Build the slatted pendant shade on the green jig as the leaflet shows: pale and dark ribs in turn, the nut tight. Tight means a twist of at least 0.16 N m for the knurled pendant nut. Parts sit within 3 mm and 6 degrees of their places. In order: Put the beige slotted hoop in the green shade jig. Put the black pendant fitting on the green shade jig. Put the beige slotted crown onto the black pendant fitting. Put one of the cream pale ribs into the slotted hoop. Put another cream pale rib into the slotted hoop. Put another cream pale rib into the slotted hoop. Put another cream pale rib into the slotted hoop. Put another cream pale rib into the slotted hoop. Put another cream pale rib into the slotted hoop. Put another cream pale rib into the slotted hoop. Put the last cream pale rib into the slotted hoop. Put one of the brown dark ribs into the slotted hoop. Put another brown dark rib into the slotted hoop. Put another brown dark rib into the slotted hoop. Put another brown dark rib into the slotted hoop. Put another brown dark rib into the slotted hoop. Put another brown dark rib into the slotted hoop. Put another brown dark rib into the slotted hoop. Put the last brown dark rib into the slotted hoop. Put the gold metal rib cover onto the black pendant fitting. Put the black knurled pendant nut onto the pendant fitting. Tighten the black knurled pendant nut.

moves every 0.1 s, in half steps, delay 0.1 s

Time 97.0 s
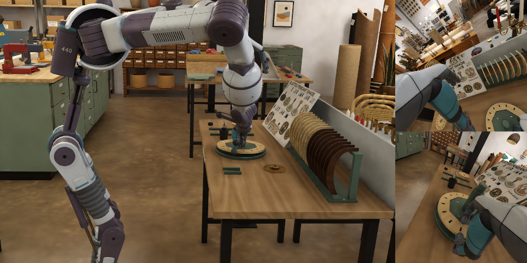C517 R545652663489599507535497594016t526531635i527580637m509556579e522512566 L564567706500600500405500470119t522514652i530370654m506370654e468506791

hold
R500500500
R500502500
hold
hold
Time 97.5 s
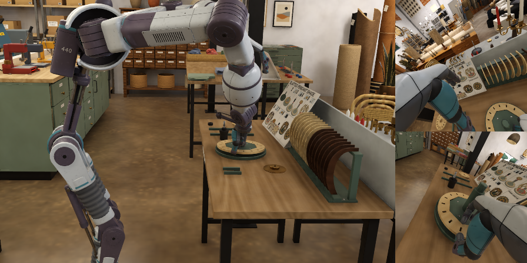C517 R545652663489599507535497594016t526531635i527580636m509556579e522513566 L563567706500600500405500470119t522514652i530370654m506370654e468506791

hold
R500502500t501508497i500491496
Rt500499500i500499500
Ri500501500
hold
Rt500499500i500503500m500499502
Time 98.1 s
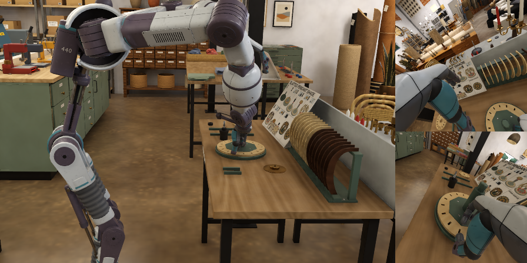C517 R545653663489599507535497594017t526531635i527580636m509556579e522513566 L563567706500600500405500470119t522514652i530370654m506370654e468506791

Rt499496499i499507499m500499507
Rt498495499i498507499m500498509
Rt498498499m500499509
Rt499501499i499504499m499500507
Ri499503499
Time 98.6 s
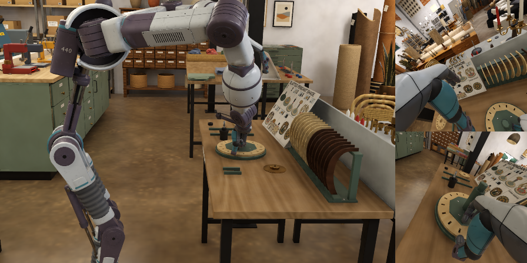C517 R545653663489599507535497594023t524527634i525586635m509553590e522513566 L563567706500600500405500470119t522514652i530370654m506370654e468506791

Ri499503500m500501502
Ri499504500
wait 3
Ri499503501
hold
Ri499503501
Ri499503500
hold
R502496504
R504484502
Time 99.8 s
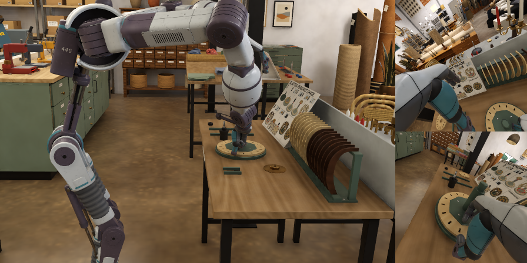C517 R545653663489599508535497594023t524528633i525588635m509554592e521513565 L563567706500600500405500470119t522514652i530370654m506370654e468506791

R504466502
R504442502
R504422500
R504402500
R502394502
